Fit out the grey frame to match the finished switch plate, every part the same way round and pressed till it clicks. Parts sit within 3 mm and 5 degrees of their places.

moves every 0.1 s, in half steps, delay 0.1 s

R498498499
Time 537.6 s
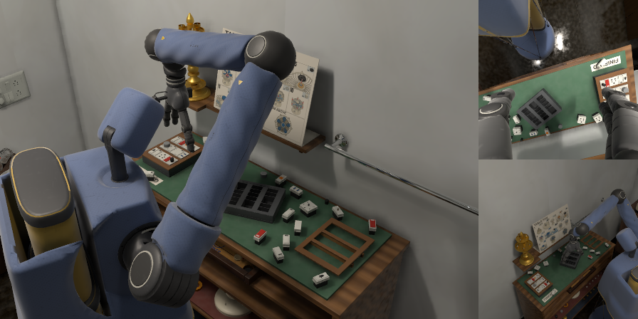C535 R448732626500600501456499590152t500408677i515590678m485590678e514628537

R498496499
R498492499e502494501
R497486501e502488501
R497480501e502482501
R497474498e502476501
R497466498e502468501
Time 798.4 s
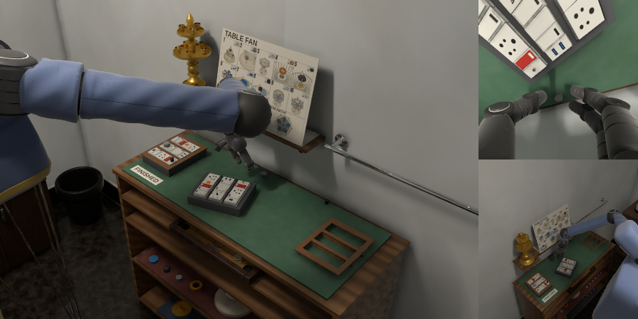C535 R505787661532592522462491592041t500467676i515531678m485531678e500667541

R546532528522532483500e488536509
R528530520516518489500
R515522509
R507512504
R502506501501500498500
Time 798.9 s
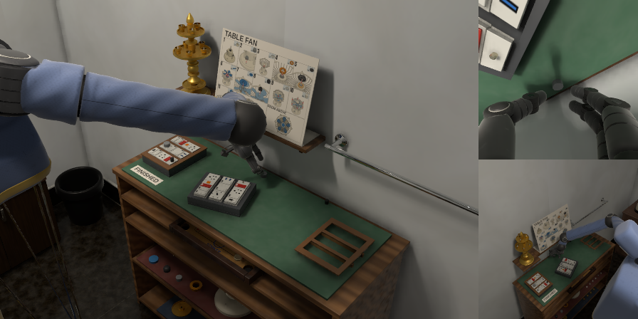C535 R516794668546585527481480596041t500467676i515531678m485531678e497676544

hold
R497498501
hold
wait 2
R505508503t500505500i500496500m500495500
R513520506
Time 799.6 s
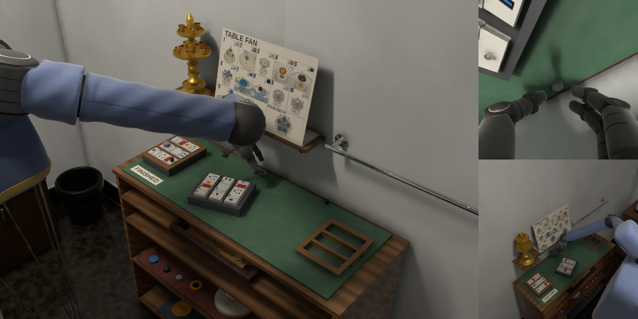C535 R516795668546585527480480596041t500467676i515531678m485531678e497677545

R517530511i500496500
R519532512t500504499i500497499m500497499
R513526510t500501500i500499500m500499500
R507514504
R502504501t500499501e498500511
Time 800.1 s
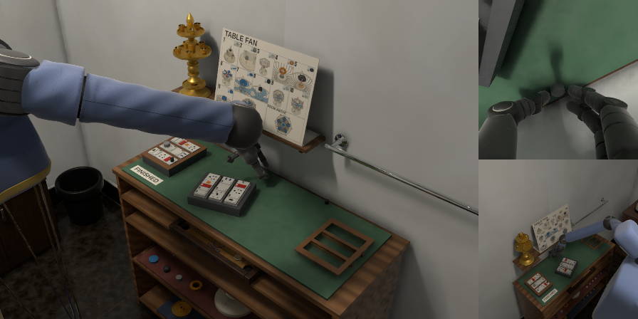C535 R521803670546585526481481596030t500473676i515527677m485526677e495680547

Rt500498501
hold
Rt500497501
Rt500502501i500497500m500496500
Rt500503500i500490500
Rt500504500i500495500m500496500
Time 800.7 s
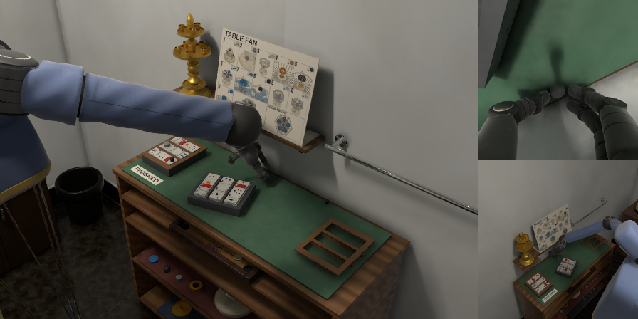C535 R521804670546585526481481596029t500474676i515527678m485525678e495679548

Rt500504500i500496500m500496500
Rt500499500i500501500m500496500
Rt500499500i500499500m500501500
Rt500504499i500495499m500498499
Rt500510497i500491497m500494498
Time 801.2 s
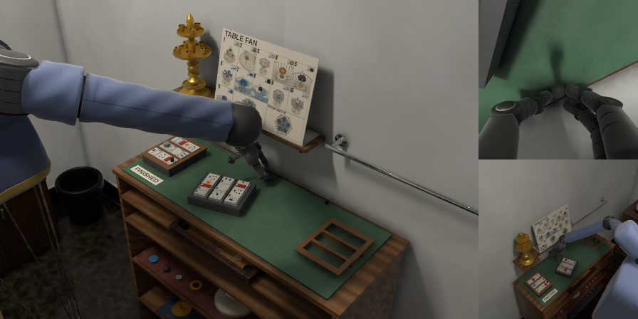C535 R522804670546585526481481596021t500477676i515522678m485520678e495680548

Rt500513496i500490497m500491497
hold
Rt500511496i500488496m500495498
Ri500486496
R497496498m500498500
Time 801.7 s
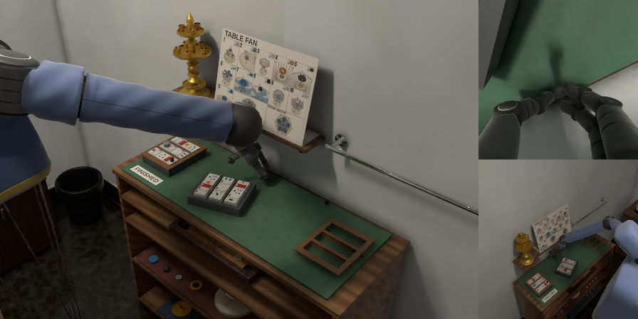C535 R521804671546585527481480596013t500481675i515522678m485512675e495680548

R490486496t500508498i500487496m500500501
R482470491500498500500t500506498i500488496m500502501
R469446481500492500500t500501500i500491497m500505502
R455428470499484502500t500503499i500490497m500504501
R441428454496472502500e525456433
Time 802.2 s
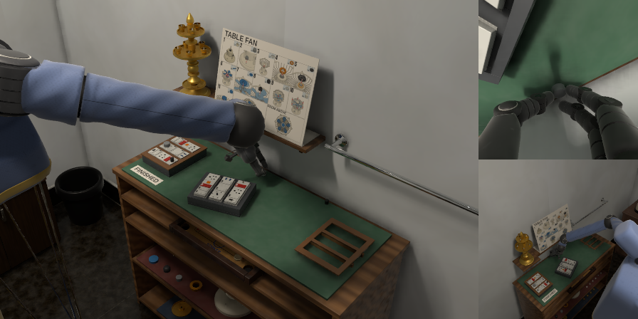C535 R517796667545585529476480595015t500480676i515522678m485514676e498675540

R430438438495462504500t500506498m500499500e525450417
R423460427497456505500t500507497i500490496e520460399
R421480418500454504500t500509497i500489496m500497499e513472388
R420492413502452501500t500510497i500487496m500497499e505480385
R423496415502456501500t500511496i500486495m500497498e500484390
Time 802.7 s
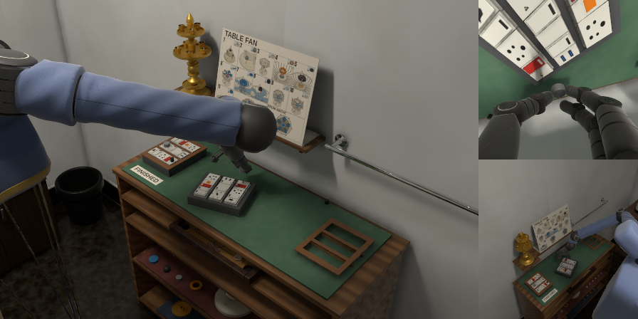C535 R499785651532586540447482583014t500480676i515521678m485513676e503666519

R429498421503462499500e495490398
R434500431504470500500t500511496i500484495m500497499e491494412
R445502445504478500500m500498500
R458504458502486501500
R473508476t500508497i500485495m500501501
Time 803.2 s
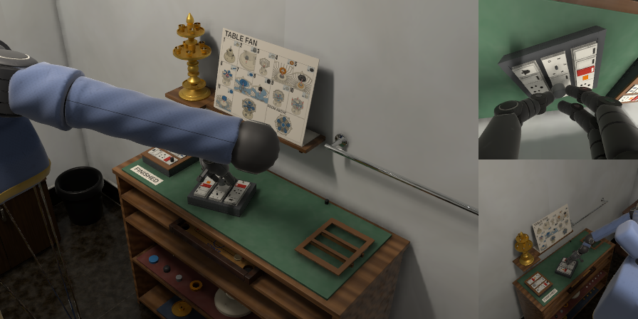C535 R481785632519585550424481562011t500482676i515522679m485509674e502663495

R483510489t500503499i500488496m500504502
Rt500502500i500489496m500505502
R497502498
Rt500504499i500490497
R497498501t500505498i500491497
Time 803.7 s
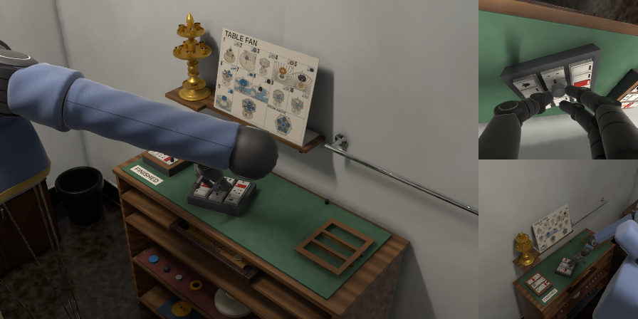C535 R478787628517585550422480560015t500479677i515521678m485514676e501664492

hold
hold
hold
R498506499
R500516500
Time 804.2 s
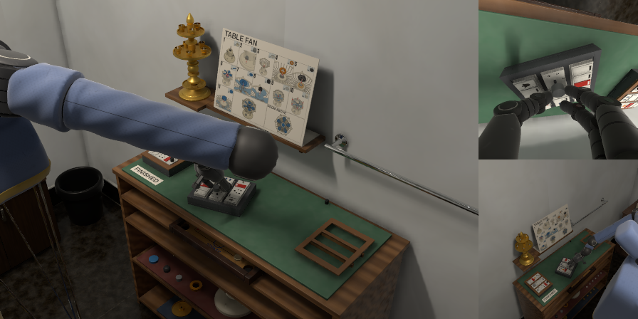C535 R478787628517585550422480560015t500479677i515520678m485514676e501664492

R500518500
R497516501501500498500
R496512500
R497512498t500506498i500490497m500499500
Rt500505498i500491497m500501500
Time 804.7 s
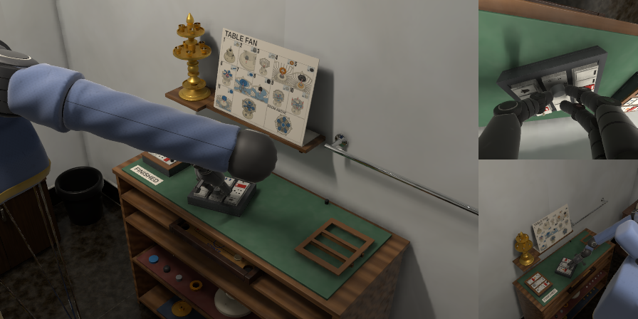C535 R478792628517585550422480560015t500479677i515520678m485514676e500667493

Rt500507498m500499500
Rt500508497i500490497
Rt500510497i500488497m500497499
R497498501t500511496i500487496m500497499
hold
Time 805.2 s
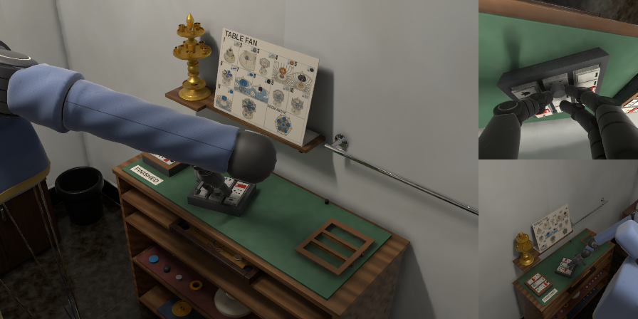C535 R478793628517585550422480560014t500480676i515521678m485512676e500667492

hold
hold
Rt500508497i500488496
Rt500503499i500495499
Rt500499500i500501500m500501500
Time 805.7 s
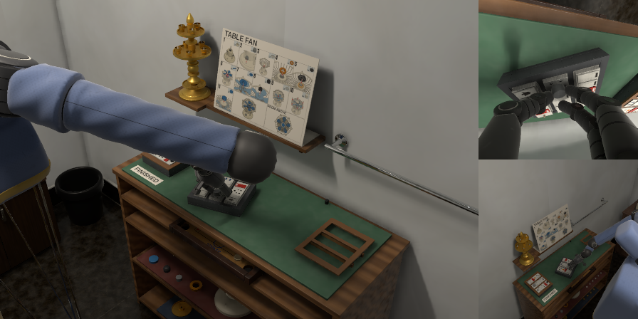C535 R478792628517585551422480560013t500481676i515521678m485511676e500667492

Rt500498500i500502500m500502500
Rt500497500i500503500m500504500
Rt500497500i500504500m500505500
R497496501t500494500i500505500m500510501
Rt500496500i500502500m500510502
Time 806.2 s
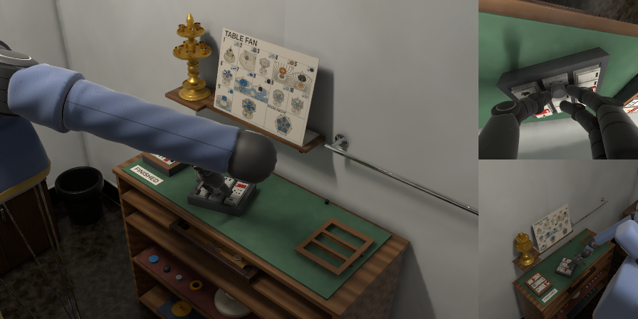C535 R478793628517585551422480560021t500476676i515525679m485515676e500667493

Rm500508502
Rm500505501
Rm500503501
R497484501496500502500
R498470503492498505500
